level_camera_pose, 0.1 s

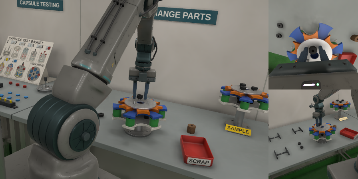R 52 326 940, 0 100 1, 100 0 3, 36. Base. Camera 476, 3 30 95, 100 -8 0
R513581485500600501600500503036 B500500500

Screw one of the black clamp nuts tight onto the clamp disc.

R513581485499600501585500553036
